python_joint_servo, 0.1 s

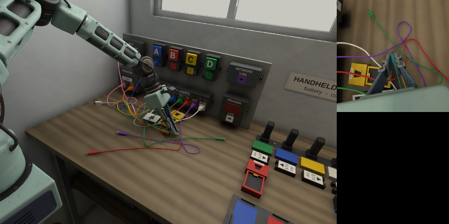R joints -42 67 -53 96 33 34 62, 581 -89 824, 11 -48 -87, -97 -23 0, 11. Torso joints 364. Base. Camera -10 -394 1307, 75 42 -52, 53 -84 8
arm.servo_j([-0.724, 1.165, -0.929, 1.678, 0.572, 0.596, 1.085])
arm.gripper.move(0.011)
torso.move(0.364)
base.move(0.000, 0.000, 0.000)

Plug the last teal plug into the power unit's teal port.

arm.servo_j([-0.725, 1.115, -0.934, 1.713, 0.557, 0.589, 1.047])
arm.gripper.move(0.000)
